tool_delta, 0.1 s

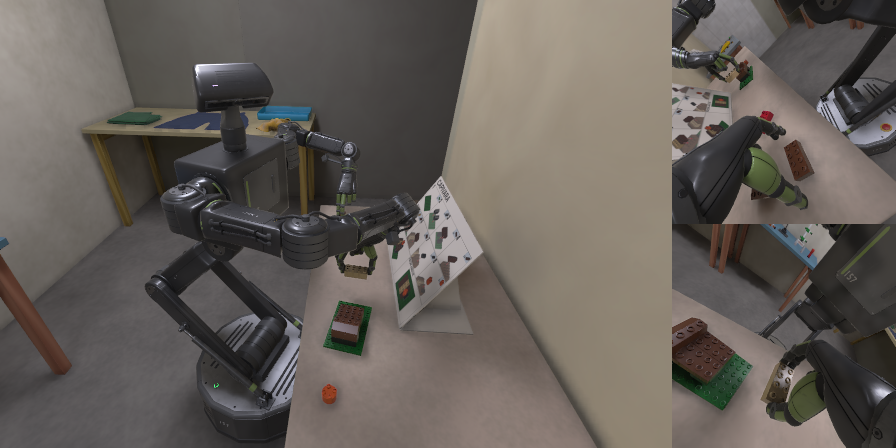R 72 583 710, 1 100 -2, -98 1 19, 57, tips 15 12 124, 24 84 125, 6 84 125, -10 41 57, -22 41 52. L 40 628 1156, 1 100 0, 16 0 99, 94, tips 15 8 124, 24 -101 126, 6 -101 125, -10 -41 66, -21 -39 60. Base. Camera 680, 1 52 85, 100 -2 0

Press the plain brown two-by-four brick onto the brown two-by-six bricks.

R555499496499500502485t503534492i499483498m499483497r500501499l500500499 L500500500500500500499t500500500i500500500m500500500l501500500 B500500500
